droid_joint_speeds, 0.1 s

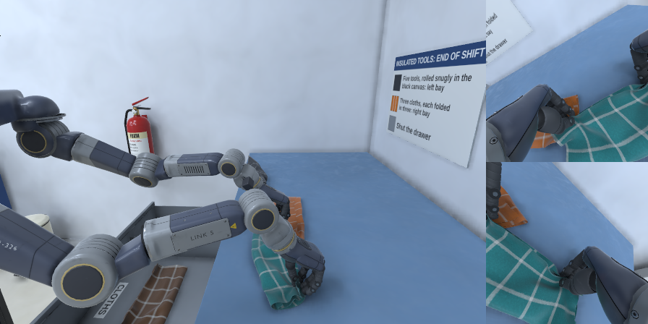R joints 2 63 -11 36 11 -63 3, 736 -164 837, -5 6 -100, 100 3 -5, 0, tips 15 38 126, 22 51 126, 4 50 126, -13 48 122, -27 49 109. L joints -3 68 -41 35 26 -55 29, 745 25 866, 6 -13 -99, -100 3 -7, 0, tips 15 -38 125, 22 -50 126, 3 -50 126, -13 -47 122, -28 -49 109. Torso joints 526. Base. Camera 543 -625 1282, 15 94 -30, 99 -17 -4

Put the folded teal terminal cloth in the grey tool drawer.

[0.01, 0.00, 0.00, 0.03, 0.00, -0.03, 0.00, 1.00, 0.000, 0.027, -0.011, 0.001, -0.015, -0.001, 0.000, -0.009, -0.002, 0.000, 0.000, 0.000, 0.000, 0.000, 0.000, 0.00, -0.01, 0.00, 0.02, -0.01, -0.01, 0.01, 1.00, 0.000, 0.000, 0.000, 0.000, 0.000, 0.000, 0.000, 0.000, 0.000, 0.000, 0.000, 0.000, 0.000, 0.000, 0.000, 0.000, 0.000, 0.000, 0.00]
